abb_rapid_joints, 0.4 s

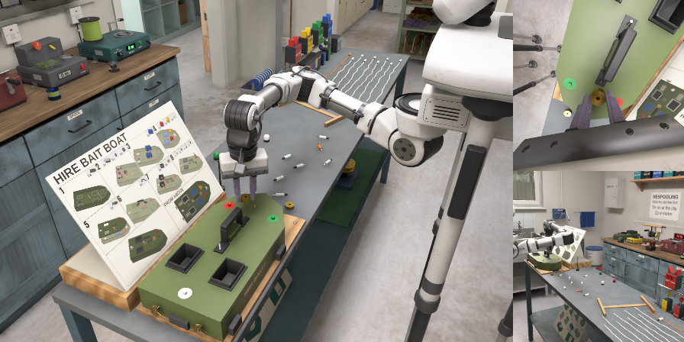R joints 20 99 -78 112 -76 98 -33, 590 269 150, -1 -1 -100, 80 61 -1, 26. Torso joints 630. Base. Camera 164 1028 790, 39 -74 -55, -89 -45 -2
MoveAbsJ [19.6,99.5,-77.8,112.1,-76.0,98.1,-32.8], vmax, fine, tool0;
g_MoveTo 25.8;
Set_torso [630.3];
Set_base [0.0,0.0,0.0];

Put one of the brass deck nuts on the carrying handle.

MoveAbsJ [18.5,98.0,-80.1,112.1,-78.6,96.0,-33.0], vmax, fine, tool0;
g_MoveTo 0.0;
Set_base [0.0,-0.1,0.0];
